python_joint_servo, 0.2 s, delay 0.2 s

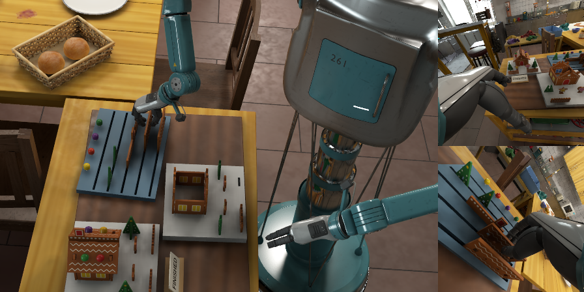R joints 38 75 -94 102 20 -67 128, 255 -527 86, -16 -7 -99, 41 -91 0, 14, tips 15 32 125, 21 61 126, 4 61 126. L joints 61 31 -77 78 94 -41 3, 499 45 242, -30 -40 -87, -79 61 -1, 96, tips 15 12 123, 21 -106 124, 4 -106 125. Torso joints 442. Base. Camera 1497 279 1624, -61 -28 -74, -49 87 8
right.servo_j([0.661, 1.312, -1.645, 1.784, 0.347, -1.176, 2.242])
right.gripper.move(0.014)
right.move_thumb(0.015, 0.032, 0.125)
right.move_index(0.021, 0.061, 0.126)
right.move_middle(0.004, 0.061, 0.126)
left.servo_j([1.073, 0.545, -1.337, 1.357, 1.635, -0.721, 0.046])
left.gripper.move(0.096)
left.move_thumb(0.015, 0.012, 0.123)
left.move_index(0.021, -0.106, 0.124)
left.move_middle(0.004, -0.106, 0.125)
torso.move(0.442)
base.move(0.000, 0.000, 0.000)

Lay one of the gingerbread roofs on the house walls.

right.gripper.move(0.000)
right.move_thumb(0.015, 0.042, 0.125)
right.move_index(0.021, 0.051, 0.126)
right.move_middle(0.004, 0.053, 0.126)
